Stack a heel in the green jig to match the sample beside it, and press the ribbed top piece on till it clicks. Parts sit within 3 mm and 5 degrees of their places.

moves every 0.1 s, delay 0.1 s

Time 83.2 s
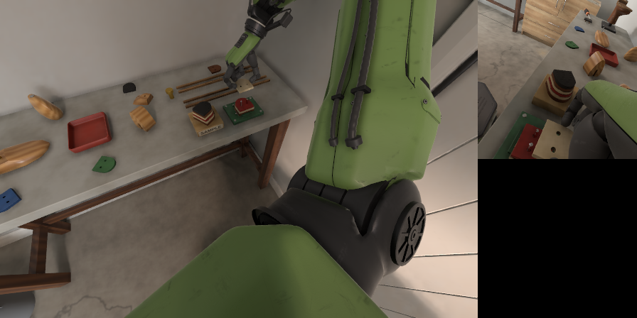C558 R504588376513598483409505459028t516518607i516576608m506545562r490543556e545508340

hold
hold
hold
hold
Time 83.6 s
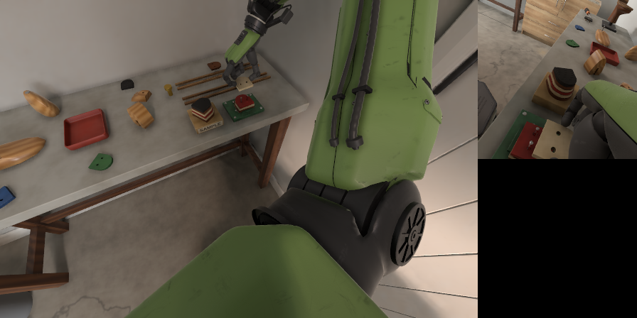C558 R504587376513598483409505459028t516518607i516576608m506545562r490543556e545507340

R501501495498500501500
R501501490497499502500
R501502487496499502500
R501504486496498502500
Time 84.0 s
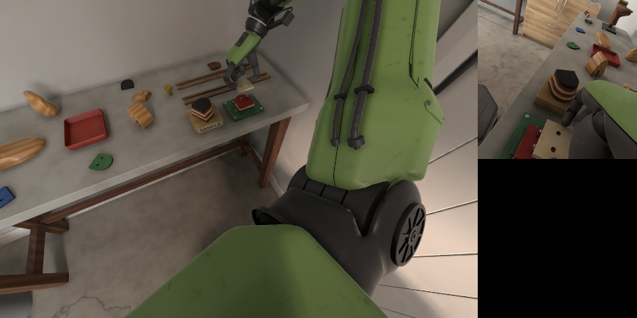C558 R504587374512597481409503458028t516518607i516576608m506545562r490543556e547507339

R501507489497498501500
R501508493498499500500
R500507497
R500505499
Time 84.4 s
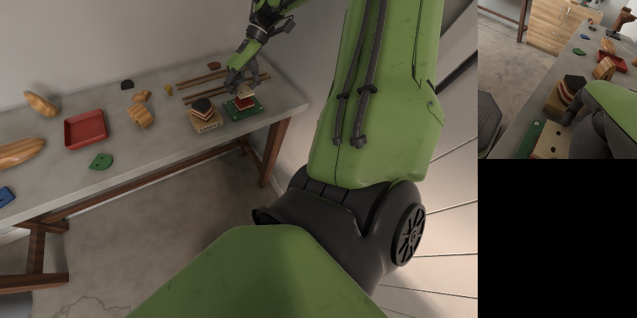C558 R504590369511597477410499456028t516518607i516576608m506545562r490543556e548508340

R500504500
R500503500
R500504500
R499505500501500500500
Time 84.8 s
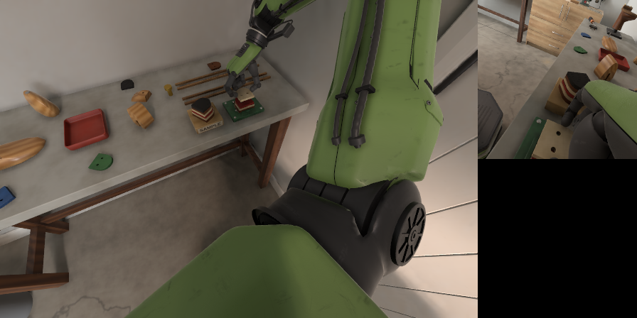C558 R504592369511597477410500456028t516518607i516576608m506545562r490543556e548509340

R499507500
R500509500
R500508500501500500500
R500507500
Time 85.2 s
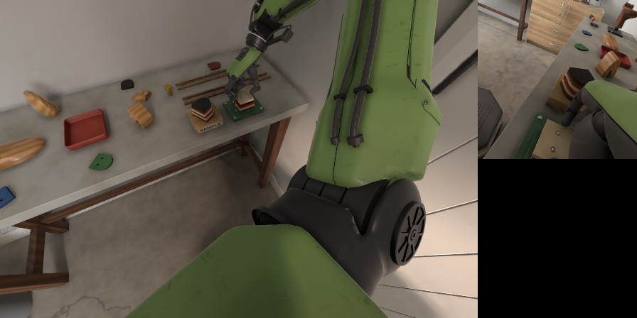C558 R504595369511597478410500456028t516518607i516576608m506545562r490543556e548510341

R500504500
hold
R499500500
hold
Rt500507498i501493498
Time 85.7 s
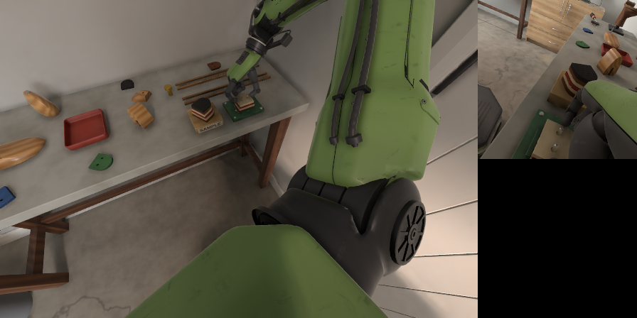C558 R504597369511597479410501456028t516518607i516576608m506545562r490543556e548511341

Rt500502499i500498499
Rt500499500i500501500
Rt500498501i500502500
Rt499496502i499504502
Rt499495504i499504504m500499503r500499502
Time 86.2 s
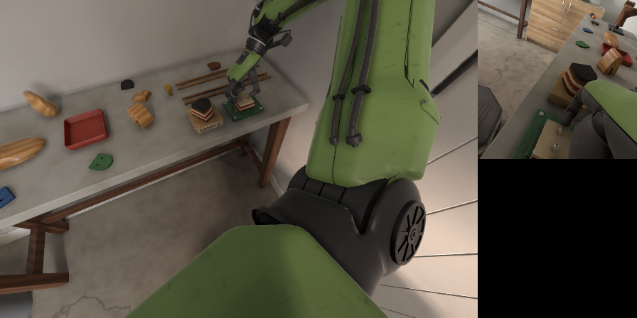C558 R504597369511597479410501456029t516517607i516577608m506545562r490543556e548511341

Rm500499506r500498506
Rr500497507
Rm500500506r500498506
R500498500m500500506r500499504
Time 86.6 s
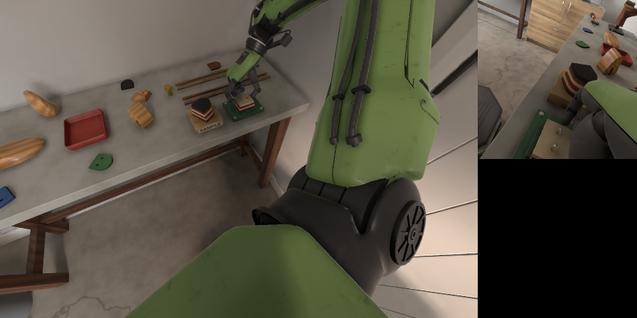C558 R504597369511597479410501456035t515512611i515581612m506544568r490540562e548511341

R500494500r500500503
R500486500499500500500m500500503
R500480501498501501500
R499476509500511501500
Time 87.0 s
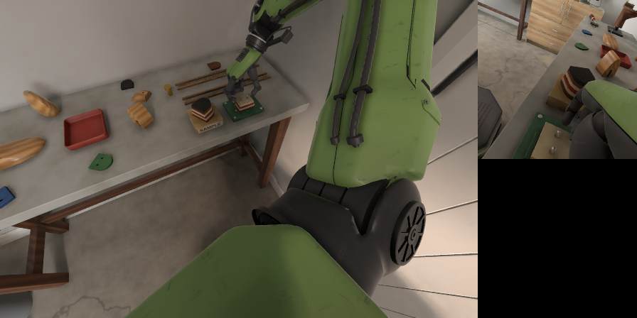C558 R504593369511597477410500456035t515512611i515581612m506544574r490540566e549509340

R498474519501522501500
R498477526501528501500
R498483528500529501500
R499493527499529502500
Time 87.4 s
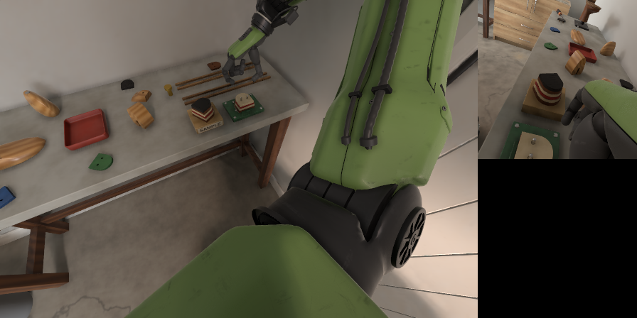C558 R503582378501597476401498488035t515512611i515581612m506544574r490540566e556508337

R500501524498527501500
R501505519498521501500
R500506513498514500500
R500504506499507500500
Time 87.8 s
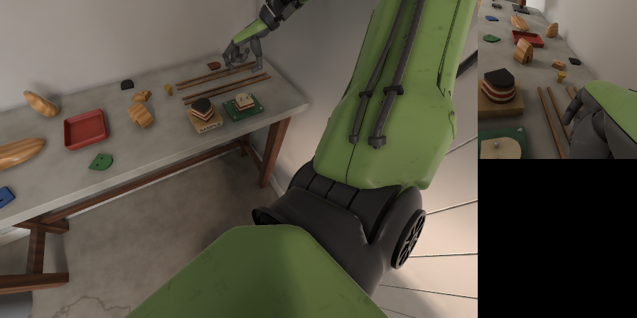C558 R503582386492596474402497521035t515512611i515581612m506544574r490540566e559510336

hold
hold
R499500500
B501500500
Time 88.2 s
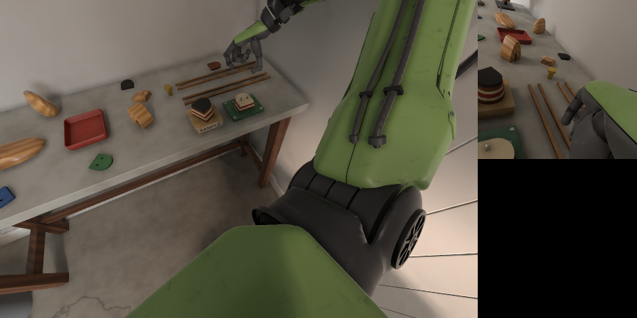C558 R503583388490596474404497527035t515512611i515581612m506544574r490540566e560511337

R500500500500500500500 B509500500
B524500500
R498501502 B540500500
B549500499
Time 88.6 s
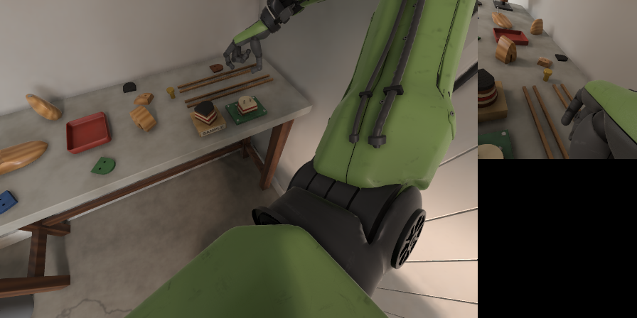C558 R503583388490596475404497527035t515512611i515581612m506544574r490540566e561511336

B550500499
B544500499
B532500499
B516500499
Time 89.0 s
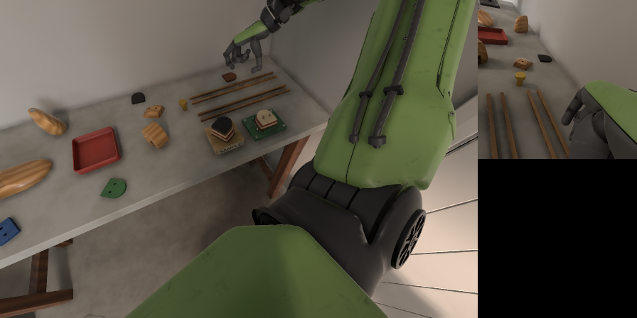C558 R503584388490596474404497527035t515512611i515581612m506544574r490540566e561510335

hold
hold
hold
hold
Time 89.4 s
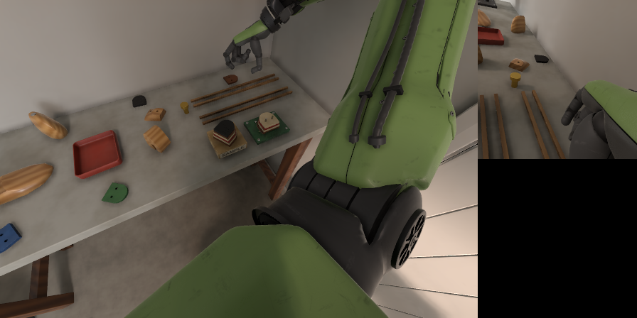C558 R503583388490596474404497527035t515512611i515581612m506544574r490540566e560511337

hold
hold
hold
hold
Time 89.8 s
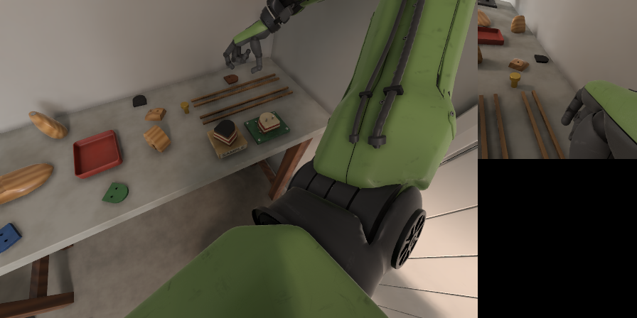C558 R503583388490596474404497527035t515512611i515581612m506544574r490540566e560511337

R498495508500506500500
R495491516500514500500
R493492526500522499500
R493499534499528499500
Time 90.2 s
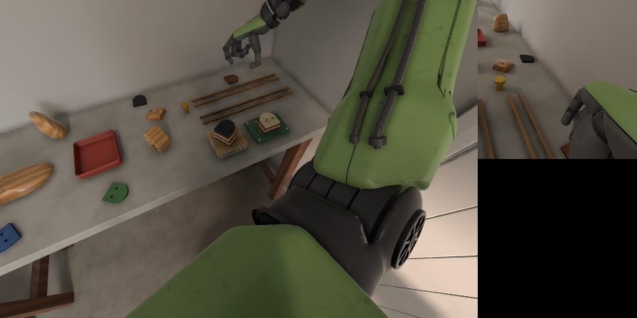C558 R501581394486596476411498545035t515512611i515581612m506544574r490540566e558509337

R496508538499532500500
R500515537499531501500
R504517528499525502500
R504516518499518502500
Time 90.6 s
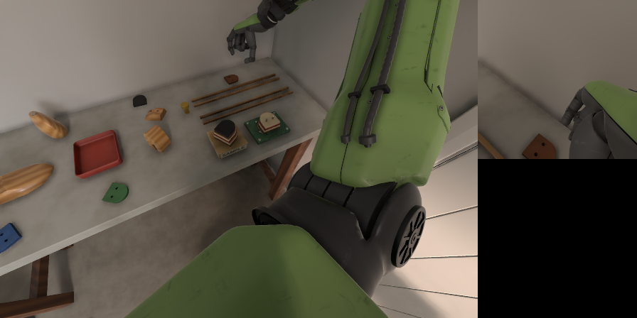C558 R500585408477596482435499576035t515512611i515581612m506544574r490540566e555510338

R503510509500510501500
hold
hold
hold
hold
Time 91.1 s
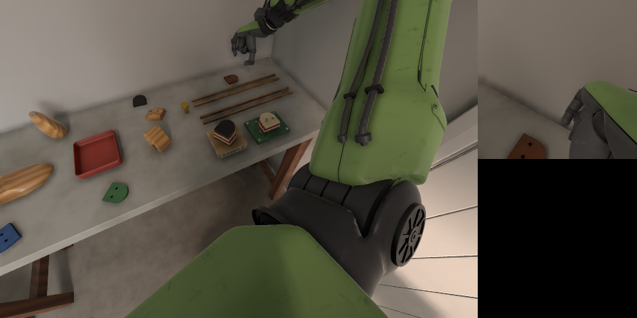C558 R501588412473595484445498583035t515512611i515581612m506544574r490540566e555512340

R492501497
R484505494501501498500
R479515493502503497500
R480525493503504496500
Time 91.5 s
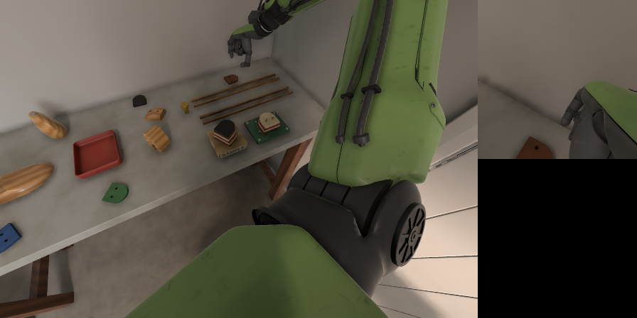C558 R496591410475596486447498584035t515512611i515581612m506544574r490540566e550511340

R488528495502504495500
R496525498501503496500
R499519500501503497500
R500514500501502498500
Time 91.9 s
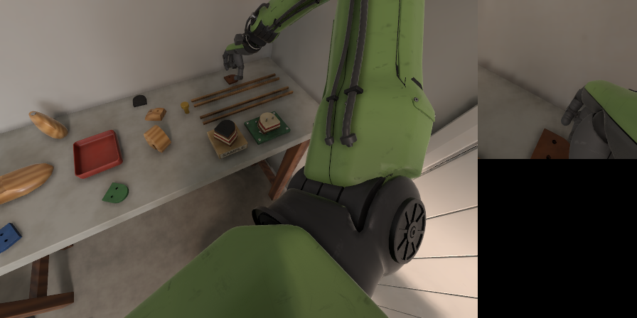C558 R493601409480597489450500587035t515512611i515581612m506544574r490540566e545512342

R500510500501501498500
R499506500
hold
R500501500
